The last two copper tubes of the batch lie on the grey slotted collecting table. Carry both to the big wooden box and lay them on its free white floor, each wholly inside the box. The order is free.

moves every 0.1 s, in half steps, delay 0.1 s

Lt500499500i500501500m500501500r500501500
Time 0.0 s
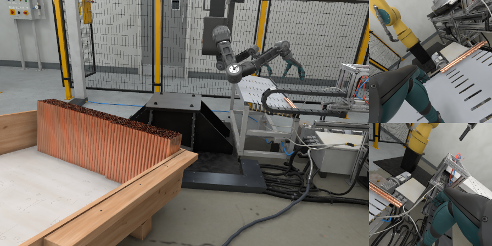C522 R683595701499600500600501491096t515488623i521606624m504606625r487607622e582587678 L672618829500600500400500509096t515512623i521394624m504394625r487393622e593609892

L507502493t500489501i500512501m500512500r500512500
L517506481i500513501
L527510469t500485501i500513501m500512500r500512500
L537514457t500487500i500512500m500512500r500512500
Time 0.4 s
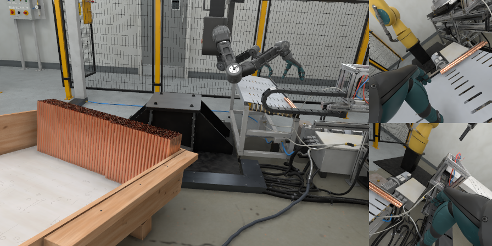C522 R682595701499600500600501491096t515488623i521606624m504606625r487607622e582587678 L675619827499600500400499509081t515502624i521407625m504405625r487404622e595610890

L542516452t500487500i500511500m500512500r500512500
L545518447t500488500i500510500m500512500r500512500
L545520447t500489500i500511500m500512500r500512500
L545522447t500490500i500512500m500512500r500512500
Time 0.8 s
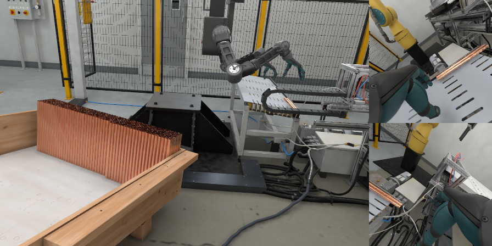C522 R683595701499600500600501491096t515488623i521606624m504606625r487607622e582587678 L684622816499600500400499509052t515486624i521420626m504419625r488419622e603610881

L545524447t500491500i500506500m500507500r500507500
L545524447500500498500t500498500i500505500m500505500r500505500e546482473
L543526447t500497500m500503500r500503500e559472491
L546528451t500497499i500504499e562468493
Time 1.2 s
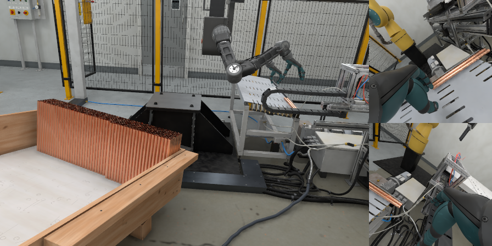C522 R682595700499600500600501491096t515488623i521606624m504606625r487607622e582587678 L694628804499600500400499509034t515478624i521429626m504429625r488429622e611608872

L544530453t501484496i500510497m500505498e557466487
L544530451t500494499i500504499m500502499e544472472
L542534452500502498500t501488497i500506499m500504499
L540536450t499508502i500494502m500498501
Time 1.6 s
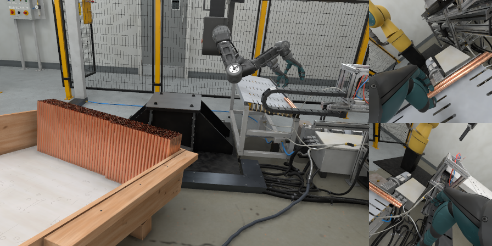C522 R683595701499600500600501491096t515488623i521606624m504606625r487607622e582587678 L704634793499600500400499509018t516468622i521437624m504433624r488430622e623601868

L538540454
L539544456
L534546461
L526544467
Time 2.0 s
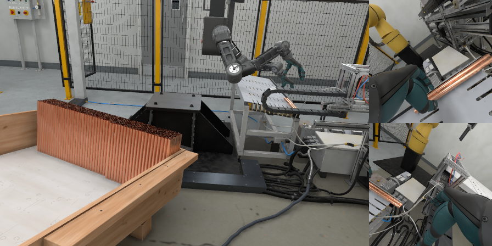C522 R683595701499600500600501491096t515488623i521606624m504606625r487607622e582587678 L712644783500600500400500509029t515475624i521431626m504431625r488430622e628598856

L520540476e513482469
L513532483e517482485
L509520492e513486495
hold
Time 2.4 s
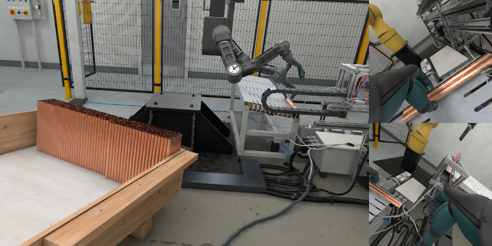C522 R683595700499600500600501491096t515488623i521606624m504606625r487607622e582587678 L716652778500600500400500509029t515475624i521431626m504431625r488430622e631594849

hold
hold
hold
L500504500
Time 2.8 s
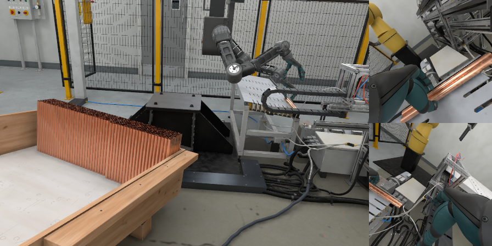C522 R683595700499600500600501491096t515488623i521606624m504606625r487607622e582587678 L716652778500600500400500509029t515475624i521431626m504431625r488430622e632593849

L500508498500498500500e506494501
L499510496e510490500
L500508498e508492501
L500508498e506494501
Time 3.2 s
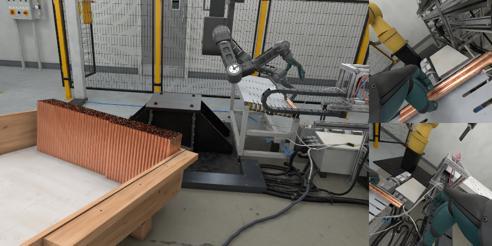C522 R683595701499600500600501491096t515488623i521606624m504606625r487607622e582587678 L716654778500600500400500508029t515475624i521431626m504431625r488430622e633592849

L500508498500498500500e508494499
L500508498e508492499
L500508498e506494499
L500508500
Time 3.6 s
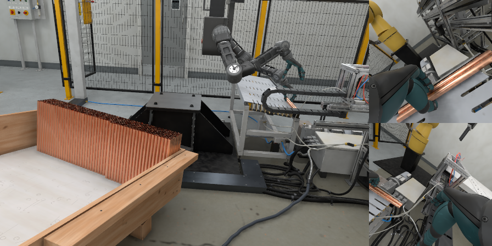C522 R683595701499600500600501491096t515488623i521606624m504606625r487607622e582587678 L716656777500600500400500507029t515475624i521431626m504431625r488430622e634590849

L498508500
L498508500
L498510500e506494499
L500510498e508490501
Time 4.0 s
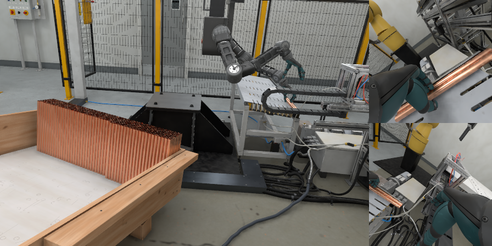C522 R683595701499600500600501491096t515488623i521606624m504606625r487607622e582587678 L716658777500600500400500507029t515475624i521431626m504431625r488430622e634590848

L500508500e508494501
L500500500
hold
Li500498500
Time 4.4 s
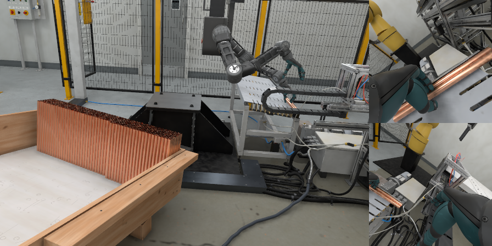C522 R683595701499600500600501491096t515488623i521606624m504606625r487607622e582587678 L716658777500600500400500507029t515475624i521432625m504431625r488430622e636589849

hold
Li500498500
hold
hold
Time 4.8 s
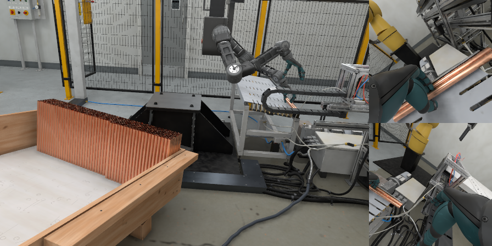C522 R683595701499600500600501491096t515488623i521606624m504606625r487607622e582587678 L716658777500600500400500507029t515476624i521432625m504431625r488430622e636589849

L500502498
L496504491i500498500
L491506483500500502500e505492483
L485506476501500504500e509484480
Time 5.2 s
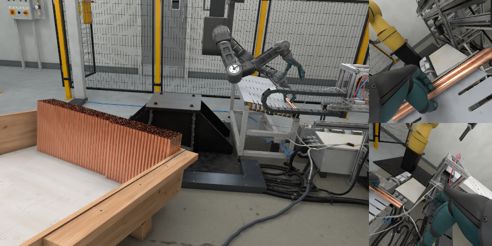C522 R683595701499600500600501491096t515488623i521606624m504606625r487607622e582587678 L715658776500600500400500507029t515476624i521431625m504431625r488430622e636589848

L483508473501500508500i501498501e510480478
L479510473500500512500e510480476
L478510480501500514500i500501500e508482476
L479512488501500516500e504486479
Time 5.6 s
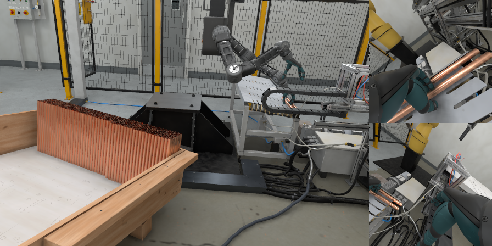C522 R683595700499600500600501491096t515488623i521606624m504606625r487607622e582587678 L711660770493600500400493507031t515476624i522429626m504431625r488430622e638585844

L484510493500500512500e501492484
L489510496501500506500t502503501i500501500e499498492
Lt502503501e497502494
Lt502503501
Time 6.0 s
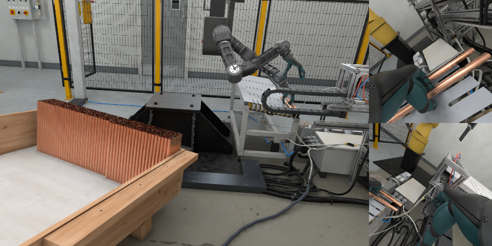C522 R683595701499600500600501491096t515488623i521606624m504606625r487607622e582586678 L710660769487599501401487507028t514473624i521430625m504431625r488430622e638582840

Rt500501500i500499500m500499500r500499500 Lm500501500r500501500
Rt500512501i500488501m500488500r500488500 Lt501497501i500505500m500505500r500505500
Rt500511501i500487501
Rt500514501i500487501m500488500r500489500 L490510500t501496500i500506500m500499500r500505500
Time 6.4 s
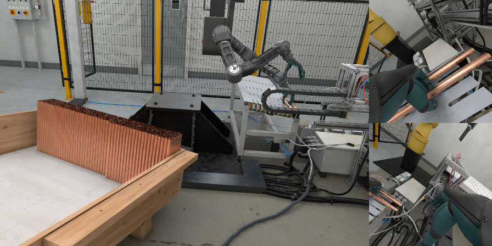C522 R683595701499600500600501491089t515495624i521598625m504600625r488600622e582587678 L710660769487599501401487507026t514473624i521432626m504433625r488433622e638583840

Rt500513500i500488500m500488500r500488500 Lt502495500i500505500m500498500r500505500
Rt500513500i500489500m500488500r500488500 Lt502495500i500505500r500505500
Rt500512500i500490500m500488500r500488500 Li500506500r500506500
Rt500511500i500489500m500488500r500488500 Lt502494500i500506500r500501500
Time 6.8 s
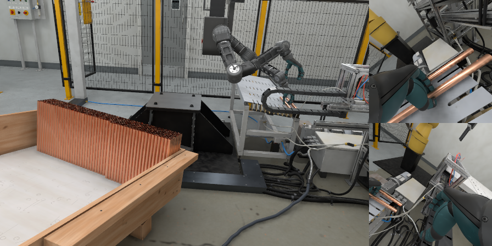C522 R683595701499600500600501491058t515510624i521583626m504585625r488585622e582587678 L709660769487599501401487507020t513470625i521438626m504432625r487438622e638583840

Rt500510500i500488500m500488500r500488500 Lt502493498i500504498m500502499r500502499
Rt500509500i500494500m500490500r500490500 Lt503485495i500507497m500504499r500503499
Rt500502500i500495500m500495500 Lt504477491i499511495m500506498r500504499
Rt500503500m500497500 Li499512496
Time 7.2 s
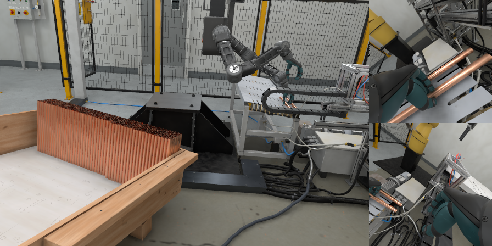C522 R683595701499600500600501491034t515522625i521572626m504571625r488571622e582587678 L709660769486599501401486507017t513468624i521439625m504435625r487439622e638583840

Ri500497499 Lt503479493m500503499r501505498
Rt501510498i500494498m500496499
Rt500504499i500497499m500498499
Rt500499500i500501501m500501500 Lr500504499
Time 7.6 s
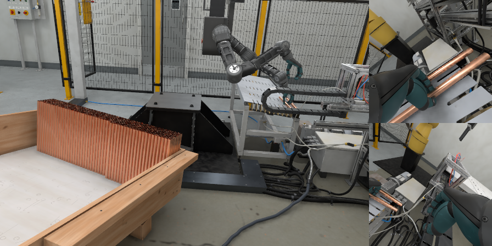C522 R683595700499600500600501491025t515527624i521566624m504568625r488570622e582587678 L709660768487599501401487507014t514467624i521439625m504438624r488440622e638583840

Rt499496501
hold
hold
L496506503
L496498503e505494507
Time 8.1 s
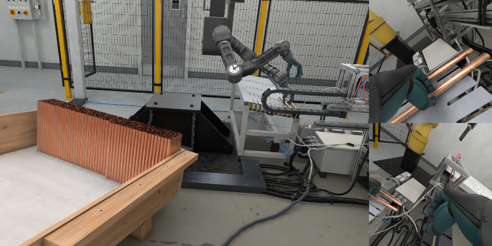C522 R683595700499600500600501491030t515524624i521569626m504569625r488570622e582587678 L709660768487599501401487507014t514467624i521439625m504438624r487440622e638583840

L497482505e516488519
L496460503t501480493i500514495e521480527
L498436502e529470533
L496418503e529466537
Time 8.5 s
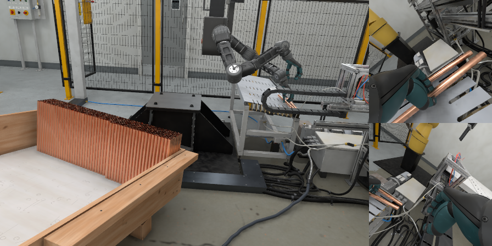C522 R682595701499600500600501491030t515524624i521569626m504569625r488570622e582587678 L708654769487599501401487507014t515467624i521438626m504437624r487440622e641580844

L492406503500502500500e526470542
L491400506500506498500e524470544
L490398512500510498500e523470547
L491396518500512498500e521466549
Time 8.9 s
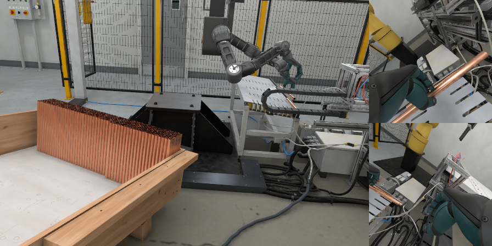C522 R682595700499600500600501491030t515524624i521569626m504569625r488570622e582587678 L706634770488599501401488510014t515467624i521438626m504437624r487440622e647574853

L491398526500512498500
L490402534498512498500t500481493m500502499r501505498
R506506511 L490408545498512498500e507482558
R515514528 L490414557500512500500
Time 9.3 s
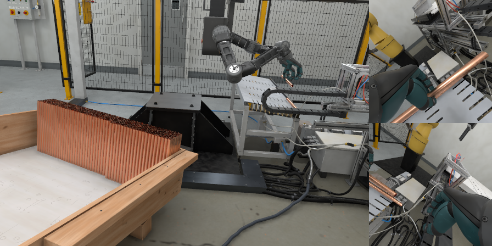C522 R683595701499600500600501491030t515524624i521569626m504569625r488570622e582587678 L704612776491600501402491519014t514467624i521438626m504438624r487440622e651567865

R529522546 L492422569500512500500
R540532560 L496428578500512498500
R546540571 L496440586500512498500
R546544575 L497450592500512498500
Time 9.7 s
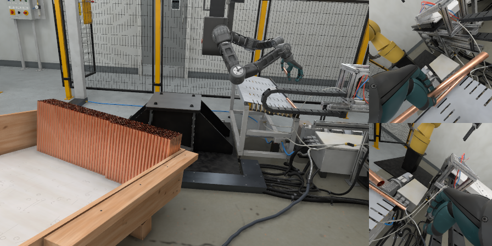C522 R690600711499600500600501491030t515524624i521569626m504569625r488570622e588589682 L702596792493600501404493528014t514467624i521438626m504438624r487440622e650563880

R544546575 L497458594500512498500
R544550573 L498464598500512498500e466478590
R546552571500500498500 L498472600500512498500e459480587
R543556569 L501476602498512498500e452484582
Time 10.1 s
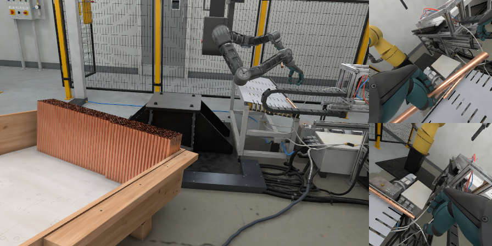C522 R700611728499600500600501491030t515524624i521569626m504569625r488570622e598594693 L701587813495600501407495537014t514467624i521438626m504438624r487440622e644559900

R541560568 L501482602498512498500e447482579
R541564566 L502486601500512498500e443478576
R540566562 L503490603500512498500
R537570558 L503490603500512498500
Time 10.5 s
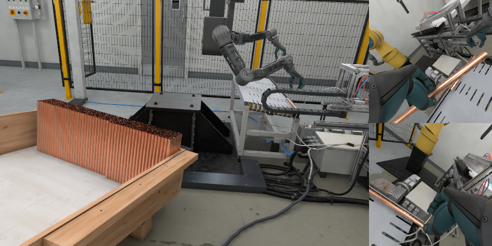C522 R709624742499600500600501491030t515524624i521569626m504569625r488570622e605597704 L702583835497600501411497546014t514467624i521438626m504438624r487440622e633555917

R533576555 L504494597500510498500
R529580549 L502496589498510498500
R526580542 L503498573498508500500t499481493
R522576532 L502500555500506500500
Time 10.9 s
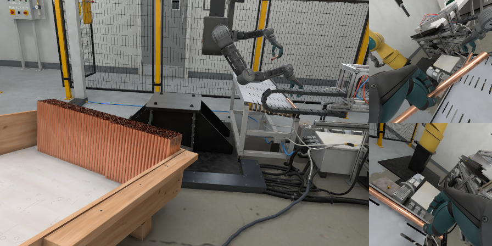C522 R716641754499600500600501491030t515524624i521569626m504569625r488570622e609599716 L702582856499600500415499553014t514467624i521439626m504438624r487440622e619551930

R516562521 L502498532
R511548514
R505530507
hold
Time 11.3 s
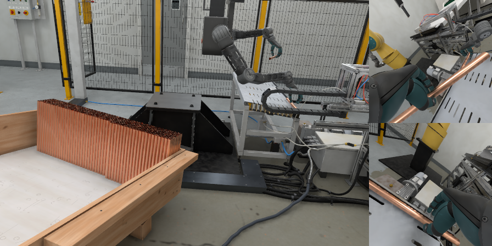C522 R719654759499600500600501491030t515524624i521569626m504569625r488570622e612600723 L702582862500600500416500554014t514467624i521439625m504438624r487440622e615549933

R500502500
hold
hold
R500500498
R497502496
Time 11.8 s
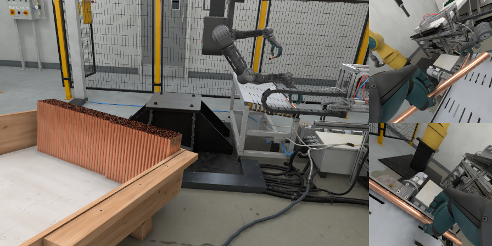C522 R719655759500600500600500491030t515524624i521569626m504569625r488570622e612600724 L702582862499600500416500554014t514467624i521439625m504438624r487440622e615549933

R497504496
R495506497502502498500
R495506495
R495506495 L500500502
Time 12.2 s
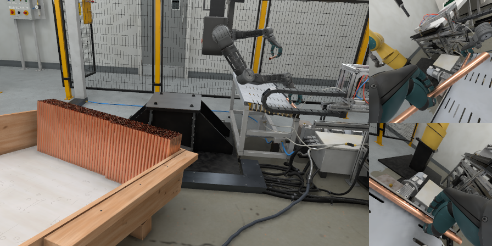C522 R718656758501600500600500490030t515524624i521569626m504569625r488570622e611601723 L703582862500600500416500554014t514467624i521439625m504438624r487440622e615549933

R497506496
R500508498
R500508500
R498508502
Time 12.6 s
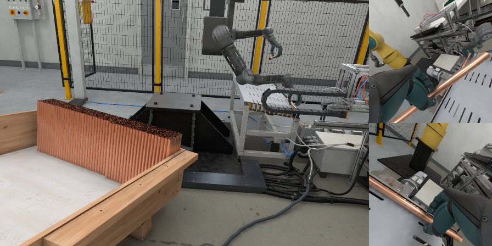C522 R717657757501600500600499490030t515524624i521569626m504569625r488570622e610601723 L703582862499600500416500554014t514467624i521439625m504438624r487440622e615549933

R498510502
R498510500
R500508500
R500500500
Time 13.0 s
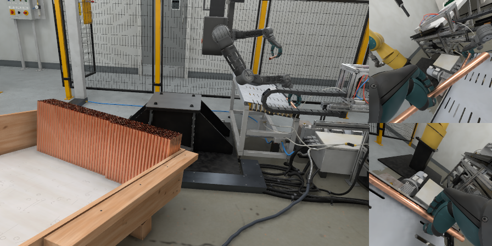C522 R717659758501600500600499490029t515524624i521568626m504569625r488570622e609601723 L703582862499600500416500554014t514467624i521439625m504438624r487440622e615549933

Ri500502500
hold
hold
Rm500499500
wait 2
R501502504
R500504512
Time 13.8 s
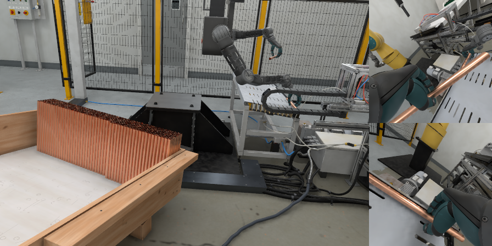C522 R717659758501600500600499490030t515524624i521569625m504569625r488570622e609601723 L703582862499600500416500554014t514467624i521439625m504438624r487440622e615549933

R498506521
R495508527
R492508532501500504500
R490508532501500508500
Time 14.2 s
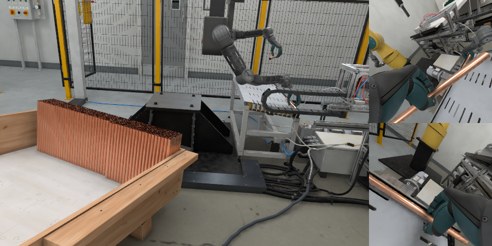C522 R717659761501600500600499490029t515524624i521568625m504568625r488570622e610602726 L703582862500600500416500554014t514467624i521439625m504438624r487440622e615549933

R489508528500500510500m500501501
R485510527500500512500
R484512521503500514500
R481514518503500514500
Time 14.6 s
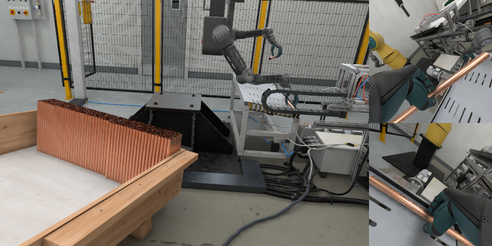C522 R714661767494600500599506490030t515524624i521569625m504569625r488570622e611601730 L703582862500600500416500554014t514467624i521439625m504438624r487440622e615549933

R486510511502500510500
R489510506501500506500t502498501i500499500
Rt502497501
Rt502497501
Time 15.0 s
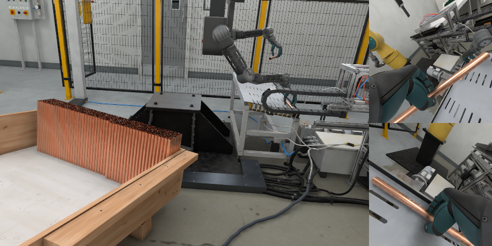C522 R712661770487599502599513490028t514527624i521569625m504569626r488570622e612601731 L703582862500600500416500554014t514467624i521439625m504438624r487440622e615549933

R492510501t503496501m500499500 Lt499482494r501506498
hold
Rt503498501i500498500m500498500r500498500
Rt501503501i500495500m500494500r500495500
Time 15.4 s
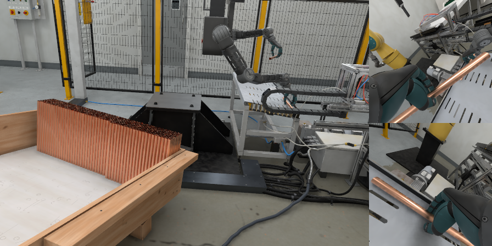C522 R712661770487599502599513490028t514527624i521569625m504569626r488570622e612601731 L703582862500600500416500554014t513468624i521439625m504438623r488440622e615549933

Rt501504500i500494500r500495500
Rt501505500i500494500m500494500r500495500
Rt501506500i500494500m500494500r500494500
Ri500494500m500494500r500495500
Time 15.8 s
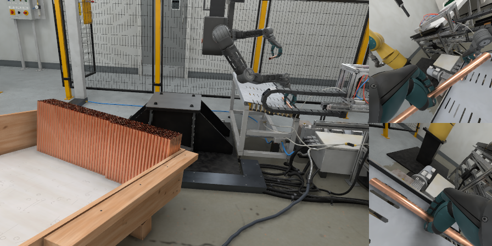C522 R712661770487599502599514491020t514529625i521563626m504563626r488564622e612601731 L703582862500600500416500554014t513468624i521439625m504438623r488440622e615549933

Rt501507500i500494500m500494500r500494500
Rt502508498i500497499m500498499r500494500
Rt503517495i500493497m500497498
Rt504525491i499490496m500496497r500496498
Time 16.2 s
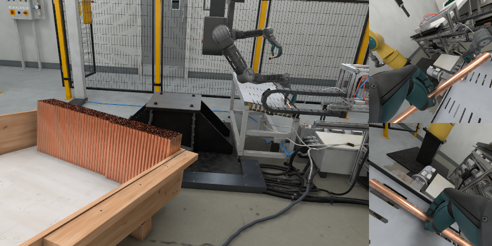C522 R712661770487599502599514491016t514528626i521559626m504559626r487559622e612601731 L703582862500600500416500554014t513468624i521439625m504438623r488440622e615549933

Ri499490496r501495498
Rt503526491i499488495m501494497
Rr501496498
hold
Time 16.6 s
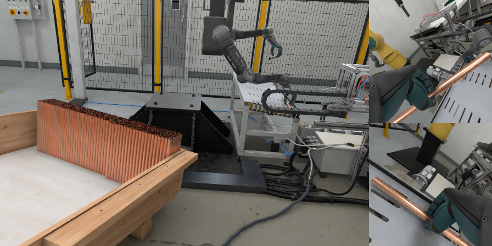C522 R712661770486599502599514491014t514530625i520559625m504559625r487558622e612601731 L703582862500600500416500554014t513468624i521439625m504438623r488440622e615549933

Rm500494498
R496506501
R496498501
R496482501
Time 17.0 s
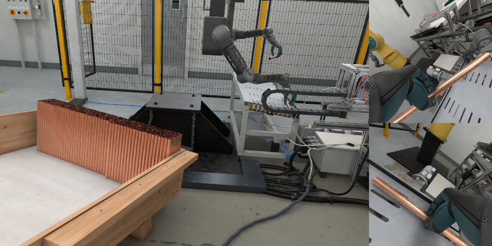C522 R712661770486599502599514491014t514531625i521559625m504559625r488558622e612601731 L703582862500600500416500554014t513468624i521439625m504438623r488440622e615549933

R498460500
R500434498500496498500i500486495r500498499e504494477
R498412498500492498500e512482457
R494398499500488498500e514480455
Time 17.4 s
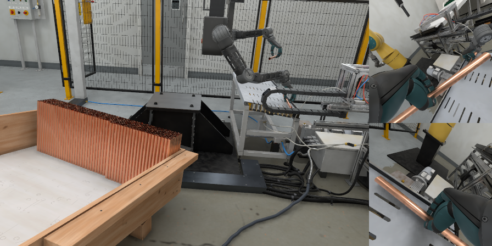C522 R710654770487599502599513491014t515531625i521560625m504559625r488558621e612601729 L702582862499600500416499554014t513468624i521439625m504438623r488440622e615549933

R489394498500480498500e509482462
R487394498502474498500e508484464
R487392494501474496500e510480466
R486392488501474496500t500524491
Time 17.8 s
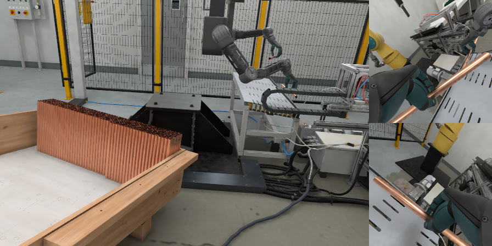C522 R708631770489599500599511505014t515531625i522560625m504559626r487558622e614597720 L702582862499600500416500554014t513468624i521439625m504438623r488440622e615549933

R483392485501474496500
R480394479502474498500
R478396469502474498500
R476404458501474496500
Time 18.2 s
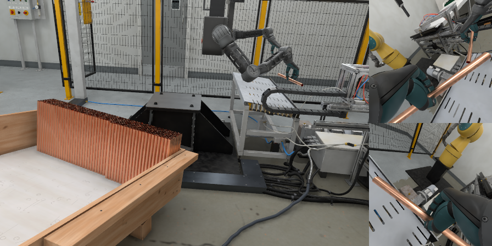C522 R705608766493600499597507524013t515531625i522560625m504559626r487558622e616592712 L703582862499600500416500554014t513468624i521439625m504438623r488440622e615549933

R471412444501474496500
R469424431502474498500
R469438418501474496500
R472454414501476496500
